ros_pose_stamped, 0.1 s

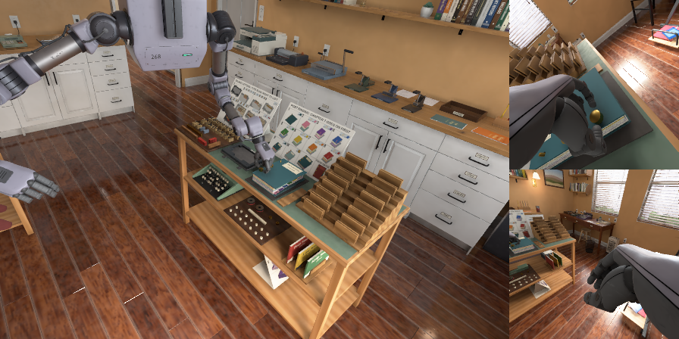R 419 -479 307, -19 49 -85, 81 57 15, 14, tips 15 32 125, 22 62 125, 5 61 126, -11 40 66, -27 37 60. L 280 340 56, -1 -1 -100, -98 -20 1, 19, tips 16 -23 108, 23 -71 110, 5 -43 73, -11 -40 65, -27 -37 59. Base. Camera 1247 -357 867, -68 46 -56, 51 86 8
right_pose: {position: {x: 0.4195, y: -0.4785, z: 0.3069}, orientation: {x: -0.427, y: -0.862, z: -0.186, w: 0.201}}
right_gripper: {position: 0.0140}
right_thumb: {thumb_x: 0.0149, thumb_y: 0.0323, thumb_z: 0.1246}
right_index: {index_x: 0.0218, index_y: 0.0618, index_z: 0.1254}
right_middle: {middle_x: 0.0050, middle_y: 0.0610, middle_z: 0.1256}
right_ring: {ring_x: -0.0113, ring_y: 0.0403, ring_z: 0.0655}
right_little: {little_x: -0.0270, little_y: 0.0374, little_z: 0.0599}
left_pose: {position: {x: 0.2796, y: 0.3395, z: 0.0557}, orientation: {x: 0.776, y: -0.631, z: 0.000, w: 0.007}}
left_gripper: {position: 0.0194}
left_thumb: {thumb_x: 0.0158, thumb_y: -0.0226, thumb_z: 0.1079}
left_index: {index_x: 0.0230, index_y: -0.0706, index_z: 0.1099}
left_middle: {middle_x: 0.0050, middle_y: -0.0433, middle_z: 0.0732}
left_ring: {ring_x: -0.0114, ring_y: -0.0405, ring_z: 0.0645}
left_little: {little_x: -0.0270, little_y: -0.0372, little_z: 0.0587}
base: {forward: 0.0000, left: 0.0000, turn_left: 0.000}

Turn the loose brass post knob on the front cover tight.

right_pose: {position: {x: 0.4195, y: -0.4789, z: 0.3070}, orientation: {x: -0.427, y: -0.862, z: -0.186, w: 0.201}}
right_gripper: {position: 0.0139}
right_thumb: {thumb_x: 0.0149, thumb_y: 0.0321, thumb_z: 0.1247}
right_index: {index_x: 0.0217, index_y: 0.0622, index_z: 0.1257}
right_ring: {ring_x: -0.0115, ring_y: 0.0403, ring_z: 0.0656}
right_little: {little_x: -0.0270, little_y: 0.0374, little_z: 0.0600}
left_pose: {position: {x: 0.2793, y: 0.3383, z: 0.0556}, orientation: {x: 0.912, y: -0.410, z: 0.000, w: 0.003}}
left_gripper: {position: 0.0192}
left_thumb: {thumb_x: 0.0153, thumb_y: -0.0220, thumb_z: 0.1086}
left_index: {index_x: 0.0229, index_y: -0.0707, index_z: 0.1094}
left_middle: {middle_x: 0.0050, middle_y: -0.0434, middle_z: 0.0735}
left_ring: {ring_x: -0.0115, ring_y: -0.0400, ring_z: 0.0658}
left_little: {little_x: -0.0272, little_y: -0.0373, little_z: 0.0589}
base: {forward: 0.0001, left: 0.0000, turn_left: 0.000}
